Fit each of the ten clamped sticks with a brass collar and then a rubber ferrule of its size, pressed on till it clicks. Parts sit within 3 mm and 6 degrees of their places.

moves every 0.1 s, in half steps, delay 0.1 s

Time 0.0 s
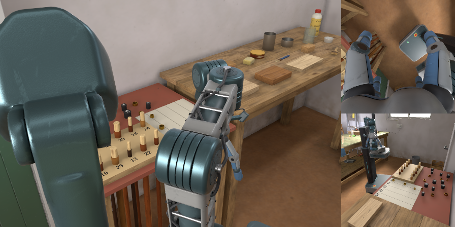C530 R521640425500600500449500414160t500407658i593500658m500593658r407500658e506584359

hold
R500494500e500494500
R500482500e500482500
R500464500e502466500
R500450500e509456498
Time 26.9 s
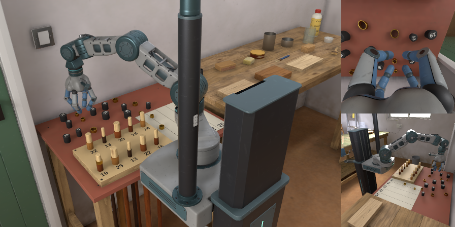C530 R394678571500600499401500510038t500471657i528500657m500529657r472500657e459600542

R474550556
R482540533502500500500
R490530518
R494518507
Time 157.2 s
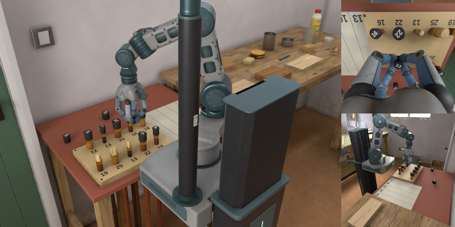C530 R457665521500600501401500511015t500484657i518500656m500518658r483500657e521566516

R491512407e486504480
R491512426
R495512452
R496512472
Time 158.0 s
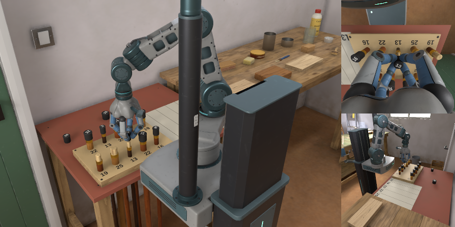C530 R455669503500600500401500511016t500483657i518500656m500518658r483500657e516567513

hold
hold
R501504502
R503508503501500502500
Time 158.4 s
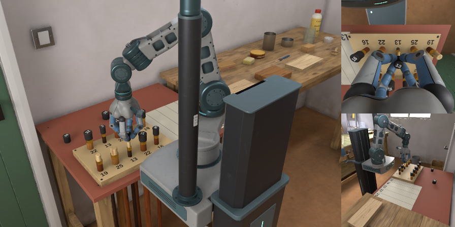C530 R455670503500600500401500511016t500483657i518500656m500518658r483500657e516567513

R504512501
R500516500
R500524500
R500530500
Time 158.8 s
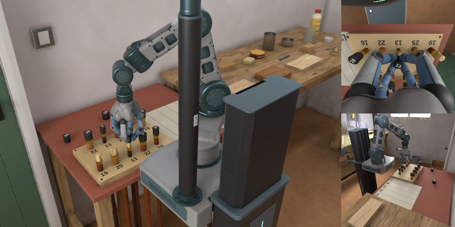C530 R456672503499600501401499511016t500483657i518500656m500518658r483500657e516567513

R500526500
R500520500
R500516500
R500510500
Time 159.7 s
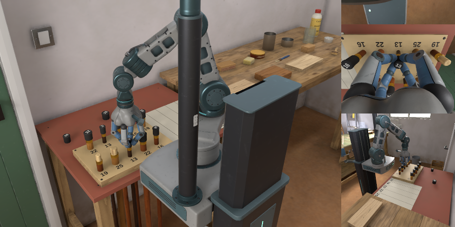C530 R456677503499600501401499511016t500483658i518500657m500518658r483500658e513568512

Rt500521488i471501481m499467478r531501479
Ri471501481m499467478r531501479
Rt500511495i485500492m499482491r517500491
R500498500t500499500i501500500m500501500r500500501
Rt500498500i502500500m500502500r498500500
R498494500t500496500i504500500m500504500r496500500
R496478501t500490499i510500500m500509499r489500499
R498456501t500483499i519500500m500516499r481500499
R489444522t500483499i514500500m500513499r485500499
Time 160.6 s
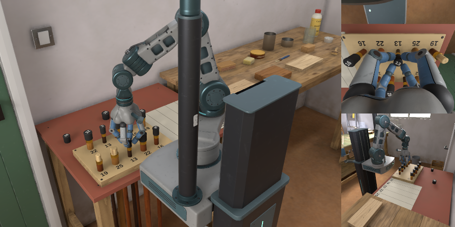C530 R455674503499600501401499511031t500475657i526500657m500525658r476500658e513567513

R472448557t500492500i506500500m500507500r492500500
R456464588t500499500r499500500
R451484603
R450498605
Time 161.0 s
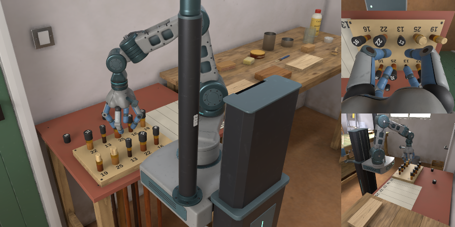C530 R448664519499600500401499511052t500464657i535500657m500535657r465500657e513567517

R450508605
R450514605
R450518607e443530540
R450522605e440536543
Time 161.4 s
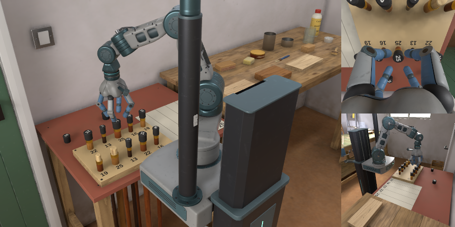C530 R437666541500600500401500510051t500464657i535500657m500535657r465500657e501572524

R451528603e439542547
R449532603502500500500e437538549
R449534601e434546552
R449538601
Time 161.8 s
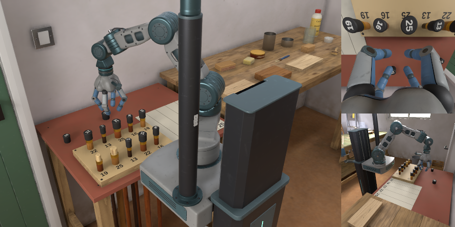C530 R427672562500600500401500510051t500464657i535500657m500535657r465500657e488580535

R454544598
R456550588
R462552573
R473546551502500500500
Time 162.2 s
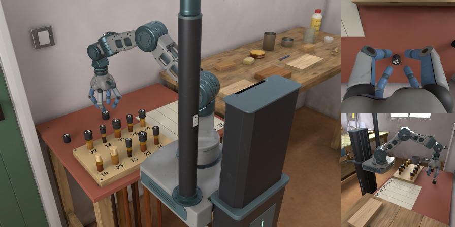C530 R419681579500600500401500510051t500465657i535500657m500535657r465500657e479589543

R484538531
R493526513
R497514503
R498506500
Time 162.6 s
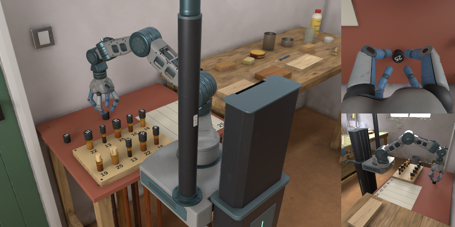C530 R417687585500600500401500510051t500465657i535500657m500535657r465500657e473596548

hold
hold
R500500500
hold
R500504500t500504500i496500500m500495500r505500500
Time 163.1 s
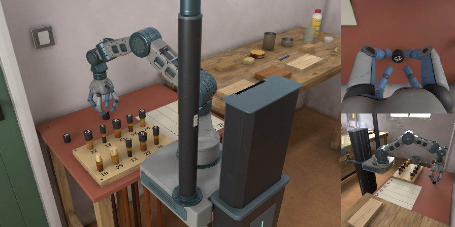C530 R417688585500600500401500511051t500465657i535500657m500535657r465500657e473596548

R502520499
R503536497m500495500r505500500
R500538498t500504500i496500500m500495500r505500500
R500530498i496500500m500495500r505500500
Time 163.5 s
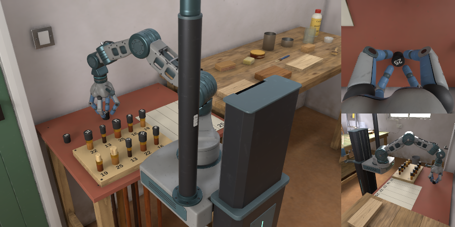C530 R417694584500600500401500511041t500469657i531500657m500529657r471500657e472598549

R500516500t500504500m500495500r505500500
Rt500504500i496500500m500495500r505500500
Rt500504501i496500501m500495500r505500500
R500496500t500504501m500495500r505500500
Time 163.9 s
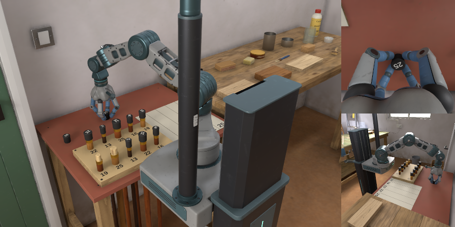C530 R417696584500600500401500511032t500473657i527500657m500525658r475500658e471599549

R500478498t500500499i499500500m500498499r501500499
R502454492t500508496i488500494m500486494r513500494
R509432471t500516492i476500487m500475486r525500486
R516420448t500521489i469500481m500468480r532500480e537452466
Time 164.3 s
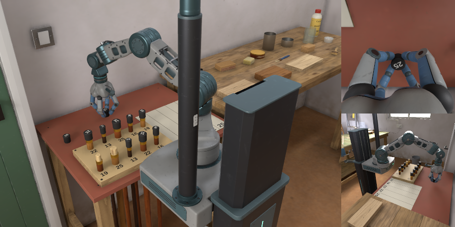C530 R417690583500600501401500511029t500475657i525500657m500523658r477500657e472596548

R522426425498500500500i470500482r531500481
R525438411t500519490
R527452402
R528458398
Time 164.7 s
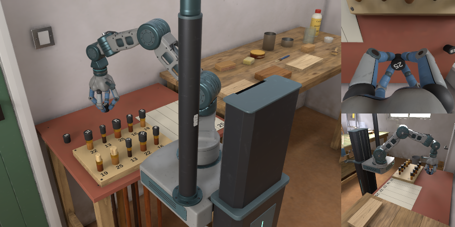C530 R422674565499600500401499510027t500476656i524500656m500522657r478500657e484583536

R531466396
R531472396
R531476394
R532478392
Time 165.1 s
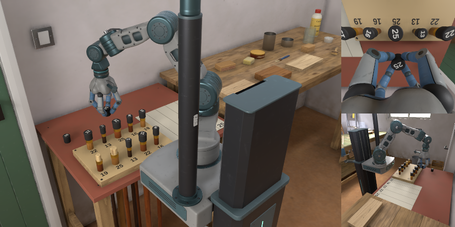C530 R428668543499600501401499510027t500476656i524500656m500522657r478500657e493575526

R532484392
R530488392
R530490390
R530494390
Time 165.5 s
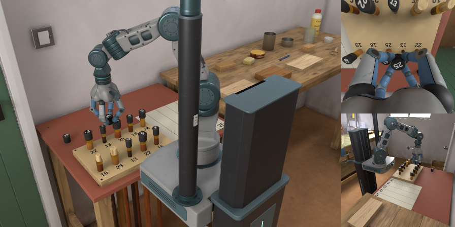C530 R435665521500600500401499511027t500476656i524500656m500522657r478500657e501570518

R532500392e523496471
R529504396
R528508410
R519514428
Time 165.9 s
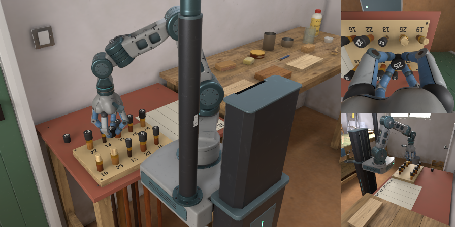C530 R441666500500600501401500511027t500476656i524500656m500522657r478500657e504569513

R513516456
R508516475
R503512488
hold
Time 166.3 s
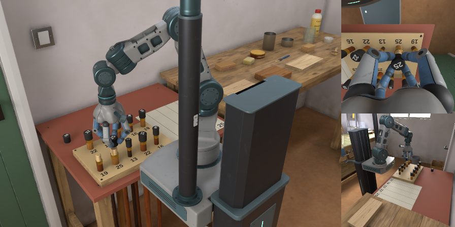C530 R443669493500600500401500511027t500476656i524500656m500522657r478500657e504569511

R500502500
hold
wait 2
R500504502
R500510502501500502500
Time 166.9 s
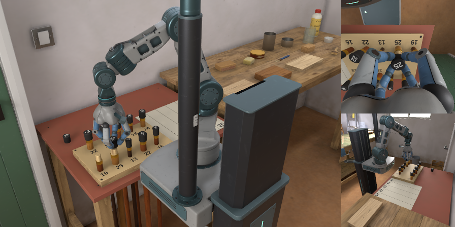C530 R443669493500600500401500510027t500476656i524500656m500522657r478500657e503569511

R500516502
R500518500
R500524500
R500528500
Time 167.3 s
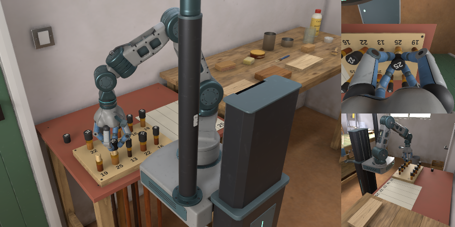C530 R443673493499600501401499511027t500476656i524500656m500522657r478500657e502569510

R500526500
R500522500t500516492i473500485m500472483r527500484
R500516500t500515493i475500486m500473484r526500485
R500510500
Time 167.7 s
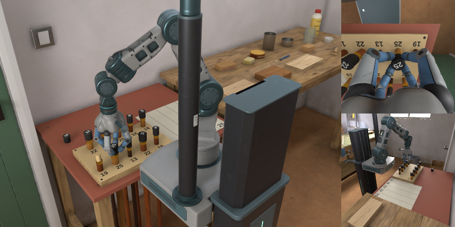C530 R443678493499600500401499510027t500476656i524500656m500522657r478500657e500571510

R500502500t500518491i472500483m500471482r529500483
R500496500t500519491i470500483m500469481r530500482
R500496500
hold
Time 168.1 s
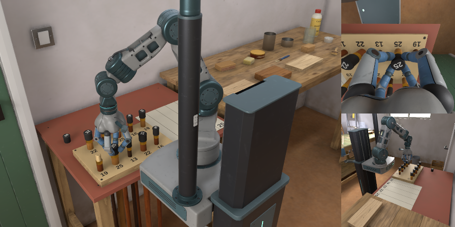C530 R443677493499600500401499510027t500475656i524500657m500522657r478500657e500571510

hold
Rt500510496i484500493m500483492r516500493
R500498500t500501500i500500499m500501500r499500500
R500496500t500498500i502500500m500502500r498500500
R500490498t500496500i504500500m500504500r496500500
R500470498t500492500i508500500m500510500r490500500
R498448501t500490500i509500500m500512499r489500499
R479434518t500494500i505500500
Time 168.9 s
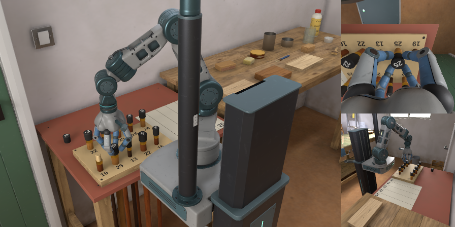C530 R443673493499600500401499510042t500469657i531500657m500530658r470500657e503569511

R455434533t500499501m500503500r497500500
R433452548
R423474558
R417494563
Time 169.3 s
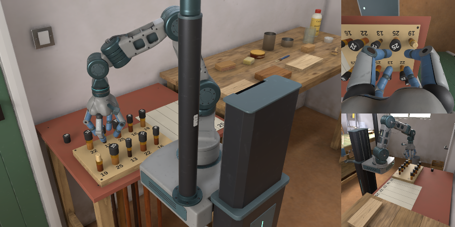C530 R433661500499600500401499510051t500465658i534500657m500535657r465500657e497570513

R415506564
R415516564e425536515
R415522562500500500500
R417528563
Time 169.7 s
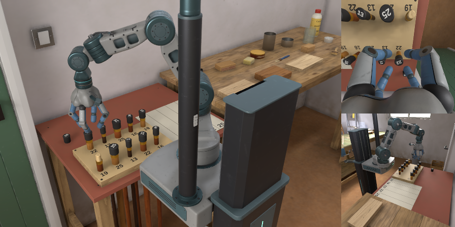C530 R415663514500600500401500510050t500466658i534500657m500535657r465500657e482576517

R418532561
R420538559
R421544557
R425552554
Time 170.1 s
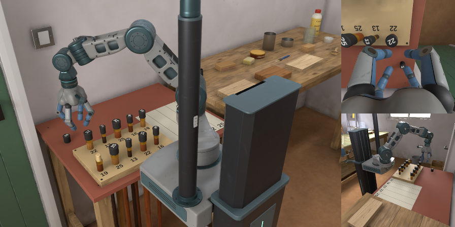C530 R401669525500600499401500510050t500466658i534500657m500535657r465500657e470582520

R430560551e429562522
R443562542
R460560532
R476548515
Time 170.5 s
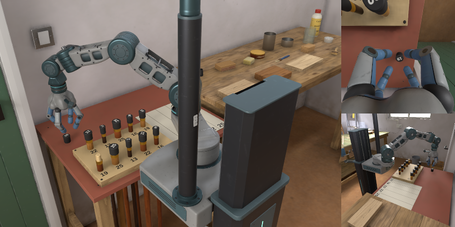C530 R386681536500600499401501510050t500466658i534500657m500535657r465500657e453596526

R488534505
R496518501
R500510502
hold
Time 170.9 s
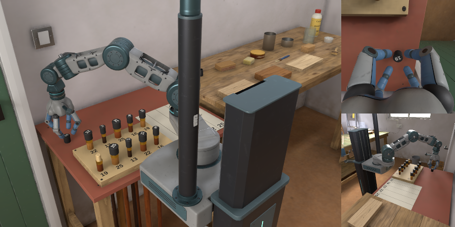C530 R383687537500600500401500510050t500466658i534500657m500535657r465500657e451599526

hold
hold
R500520498t500506500i496500501m500495500r504500500
R500538498
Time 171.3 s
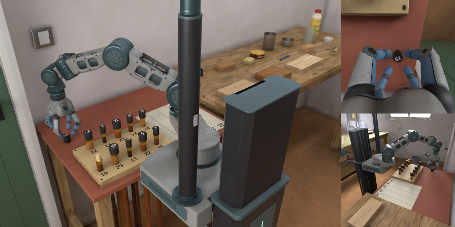C530 R383688538499600500401500510050t500466658i534500657m500535657r465500657e451599526

R502540499t500506500i496500500m500495500r504500500
R502528500t500506500i495500500m500495500r504500500
R500514500t500506500i494500500m500495500r504500500
Rt500506500m500495500r504500500
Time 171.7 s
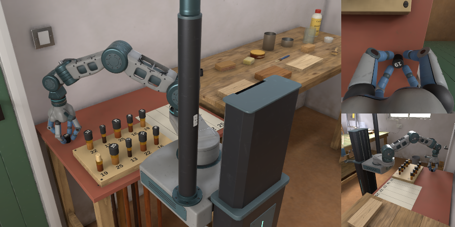C530 R384695537500600500401500510037t500473658i530500658m500529657r470500657e449602526

Rt500506500i495500500m500495500r504500500
R502500500t500506500i494500500m500495500r504500500
Rt500504500m500498500r504500500
R500496500t500500499i494500499m500500499r504500500
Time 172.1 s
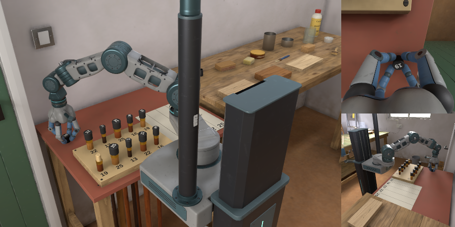C530 R383696537499600500401499510026t500480658i523500658m500525658r474500657e449602526

R500478500i499500499m500500499r504500500
R503454495r502500500
R517428479t500511496i487500494m500486494r511500495
R533414463500500498500t500518492i475500487m500475488r522500488
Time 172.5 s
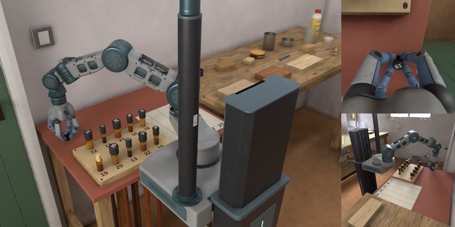C530 R384689537499600500401499510027t500480657i522500658m500525658r477500658e452597525

R548418446t500518491i474500486m500474486r524500486e559446475
R559432432t500518490i472500484m500471484r526500485
R567446423t500520489i470500482m500468482r528500483
R570454420t500521488i469500480m500467480r529500482
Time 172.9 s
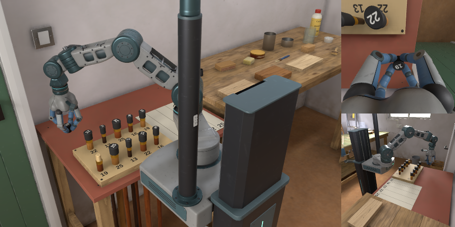C530 R393675527499600500401499510022t500483657i520500657m500524657r479500656e462588521

R573464417
R574470415
R574478413
R574484413
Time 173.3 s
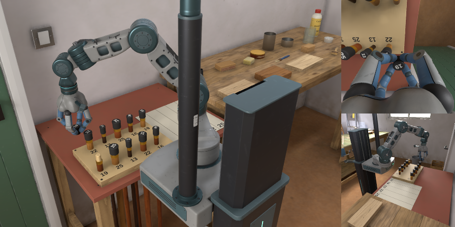C530 R407667510499600501401499510021t500483657i519500657m500524657r479500656e476578514

R577492411
R576498415
R565508427
R549514442e526498484
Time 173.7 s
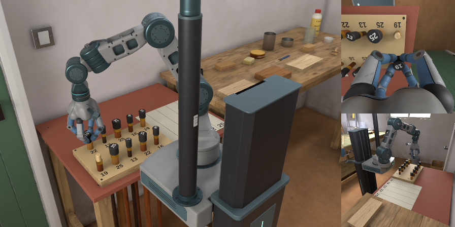C530 R423665492499600501401499510021t500483657i519500657m500524657r479500656e487572509

R532518462
R519516480
R506512493t500516491i476501486m500474486r522501488
R500508498t500515493i477501488m500475488r520501490
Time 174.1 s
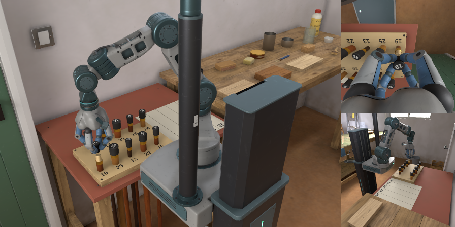C530 R430668483500600501401500510021t500483657i519500657m500524657r479500656e491572507

Ri477501488r520501490
Ri477501487m500475487r520501489
hold
Rt500515492i477501487r520501489
Ri477501487r520501489
R502502500i477501487r520501489
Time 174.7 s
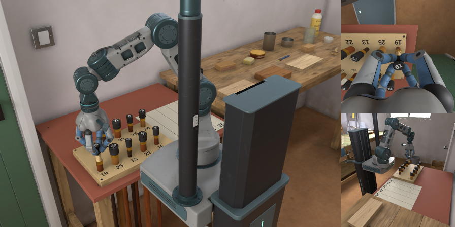C530 R430669483500600500401500510022t500483657i520500657m500524657r479500657e491572507

R506506499500500502500i477501487r520501490
R507512497i477501487r520501490
R504514499i477502487m499475487r520502490
R500520498i477502487r520502489
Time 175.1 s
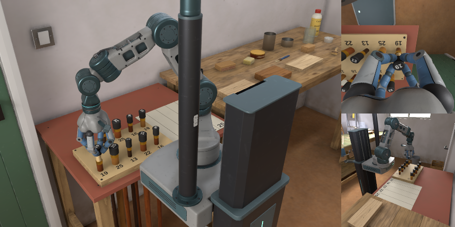C530 R431671483499600500401499510022t500483657i520500657m500524657r479500657e491573506

R500526500i477502487r520502489
R500528500i477502487m499475486r520502489
R500524500i477502487m499475487r520502490
R500518500i477502487m499475486r520502490
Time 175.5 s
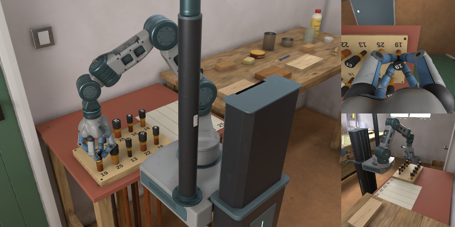C530 R431676483499600500401499510022t500483657i520500657m500524657r479500657e489574506

R500514500i477502487m499475487r520502490
R500508500t500516491i475502486m499473485r521502489
R500498500t500518490i473502484m499471483r524502487
R500496500t500520488i470502481m499468480r527502484
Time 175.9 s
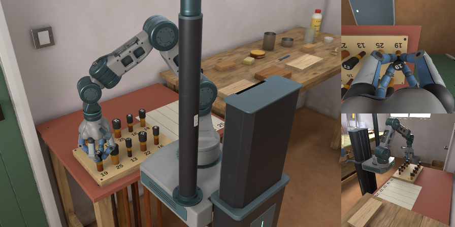C530 R431677483499600500401499510022t500483657i520500657m500524657r479500657e489574505

R500496500t500521488i469502480m499466479r528502483
Rt500516491i476502486m499473485r521502489
Rt500517491i474502485m499472485r522502488
Rt500519490i471502483m499469482r525502486
Rt500515492i477502487m499475486r521502489
R500498500t500505497i492501496m500491496r507501497
Rt500499500i501500500m500501500r499500500
R498496501t500497500i503500500m500503500r497500500
R493490503t500495500i505500500m500505500r495500500
R493468503t500484500i514500500m500514500r485500500
